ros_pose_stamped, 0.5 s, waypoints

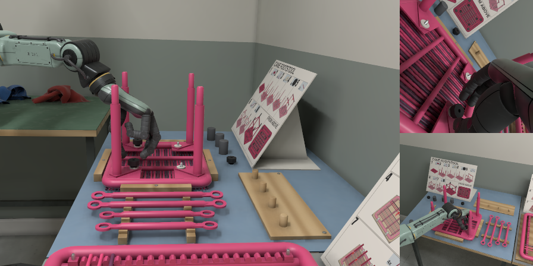R 523 -90 73, 9 -29 -95, 96 27 0, 32, tips 20 31 149, 31 82 150, 8 82 150, -13 49 79. Base. Camera 834 -947 372, -16 95 -27, 98 18 3
pose: {position: {x: 0.5226, y: -0.0898, z: 0.0726}, orientation: {x: 0.596, y: 0.788, z: -0.092, w: 0.125}}
gripper: {position: 0.0325}
thumb: {thumb_x: 0.0197, thumb_y: 0.0305, thumb_z: 0.1486}
index: {index_x: 0.0308, index_y: 0.0820, index_z: 0.1501}
middle: {middle_x: 0.0082, middle_y: 0.0822, middle_z: 0.1496}
ring: {ring_x: -0.0134, ring_y: 0.0487, ring_z: 0.0795}
base: {forward: 0.0000, left: 0.0000, turn_left: 0.000}

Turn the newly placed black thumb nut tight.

pose: {position: {x: 0.5233, y: -0.0897, z: 0.0641}, orientation: {x: 0.597, y: 0.787, z: -0.093, w: 0.124}}
gripper: {position: 0.0308}
thumb: {thumb_x: 0.0194, thumb_y: 0.0308, thumb_z: 0.1487}
index: {index_x: 0.0308, index_y: 0.0815, index_z: 0.1501}
middle: {middle_x: 0.0082, middle_y: 0.0817, middle_z: 0.1495}
ring: {ring_x: -0.0134, ring_y: 0.0485, ring_z: 0.0793}
base: {forward: 0.0001, left: 0.0000, turn_left: 0.000}
